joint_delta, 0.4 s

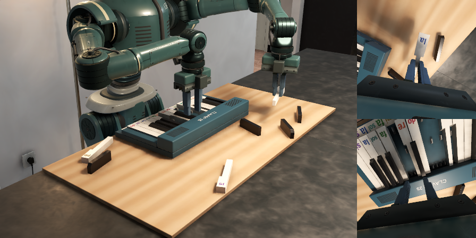R joints 81 42 -79 117 -94 97 -98, 390 -137 95, 0 1 -100, 12 99 1, 35. L joints 103 24 -108 78 -76 81 -23, 538 126 107, 0 1 -100, 96 29 0, 9. Torso joints 436. Base. Camera 1120 -1115 587, -57 72 -40, 78 62 -1

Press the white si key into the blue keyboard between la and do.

R506518509308482498518500 L541465493682504461991491 B500500500
